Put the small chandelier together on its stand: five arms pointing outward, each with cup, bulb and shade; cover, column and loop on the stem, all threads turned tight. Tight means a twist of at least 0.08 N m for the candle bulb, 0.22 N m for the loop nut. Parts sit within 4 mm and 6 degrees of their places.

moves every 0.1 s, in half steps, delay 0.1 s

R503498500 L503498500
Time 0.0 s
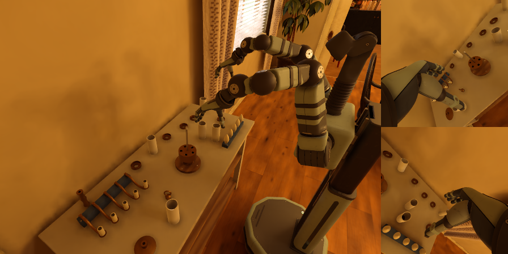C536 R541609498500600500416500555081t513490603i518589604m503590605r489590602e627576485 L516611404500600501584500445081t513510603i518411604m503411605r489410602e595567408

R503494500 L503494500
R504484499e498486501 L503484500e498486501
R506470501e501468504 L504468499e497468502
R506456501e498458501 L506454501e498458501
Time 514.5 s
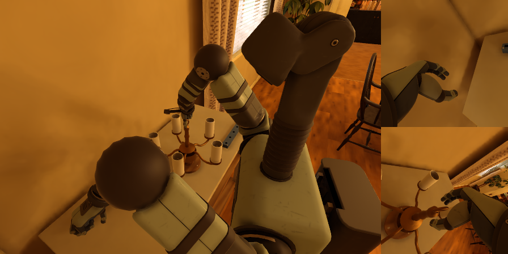C536 R490643449500600501505499600050t513508604i520570606m505571605r491534556e513546378 L427639321499600500587500549038t513486604i520436605m505435605r492466555e481551292

Re538486564
Re537492567
R500500497e535498566
Re533502568
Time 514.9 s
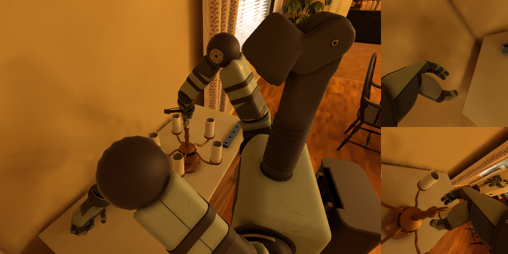C536 R490643449499600501505499600050t513508604i520570606m505571605r491534556e521542391 L427639321499600500587500549038t513486604i520436605m505435605r492466555e481551292

R500498497e526506558
R502494499e514504532
R503490498
R502484496
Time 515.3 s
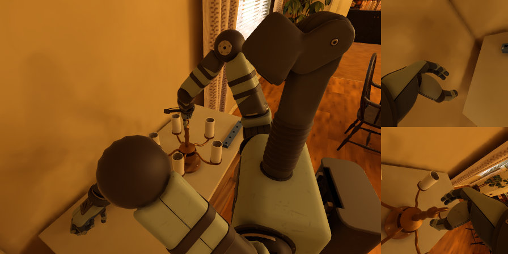C536 R490643450499600501505499600050t513508604i520570606m505571605r491534556e528542402 L427639322499600500587501549038t513486604i520436605m505435605r492466555e481551292

R502476496
R502462496
R495450494
R482438489500498500500
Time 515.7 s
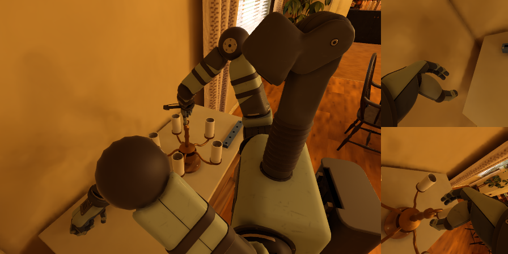C536 R490637449500600501505499600050t513508604i520570606m505571605r491534556e531540400 L427639321499600500587500549038t513486604i520436605m505435605r492466555e481551292

R464432479500496500500
R444434469500492500500
R424438459500490500500
R410442453500490500500e464508469
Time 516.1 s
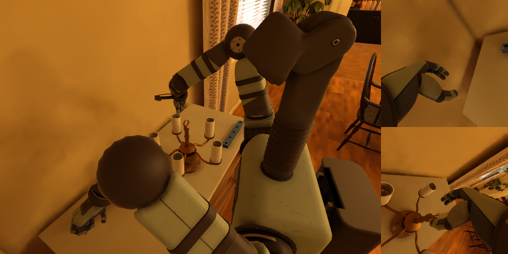C536 R480623445499600501501499600050t513508604i520570606m505571605r491534556e533537393 L428639321499600500587501549038t513486604i520436605m505435605r492466555e481551292

R402444449500492500500e452514469
R397446449499498498500
R398446454499508498500
R406450458500522500500
